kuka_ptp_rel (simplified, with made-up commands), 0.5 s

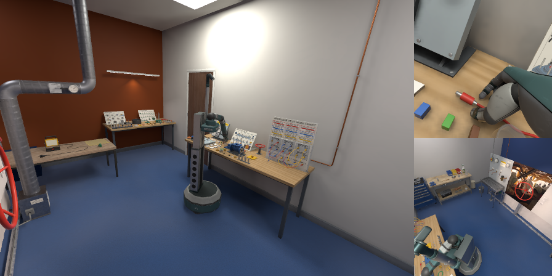R joints -79 95 54 -9 32, 165 681 798, -29 19 -94, 60 80 -2, 13, tips 15 27 125, 15 67 125, 6 44 74. Torso joints 855. Base. Camera 597 -2177 1711, -25 93 -28, 96 27 5

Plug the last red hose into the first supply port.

PTP_REL {A1 -0.09, A2 0.83, A3 -1.08, A4 0.38, A5 0.03}
GRIP(14.2)
SET_thumb({thumb_x 0.1, thumb_y -1.1, thumb_z 0.0})
SET_index({index_x 0.4, index_y -0.5, index_z 1.0})
